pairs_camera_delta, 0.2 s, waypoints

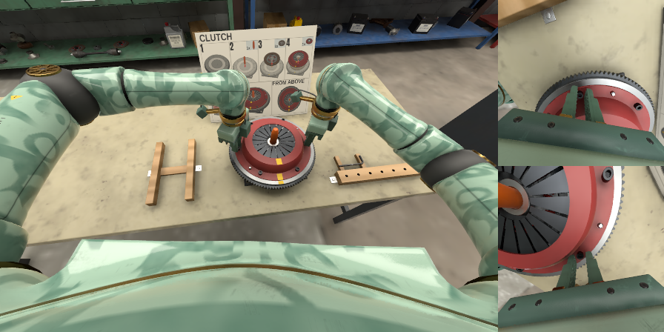R 202 -89 561, 0 48 88, 39 -81 44, 19. L -42 -67 550, 0 49 87, 38 -80 46, 15. Base. Camera 528, 0 -49 -87

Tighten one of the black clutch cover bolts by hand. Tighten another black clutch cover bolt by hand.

R: position x=+0 y=-2 z=+2 rotation rx=+0.0 ry=-14.2 rz=-25.3 grip=+7 | L: position x=+0 y=+3 z=-2 rotation rx=+0.5 ry=-13.9 rz=-24.9 grip=+12 | base forward=+0 left=+0 turn_left=+0.0
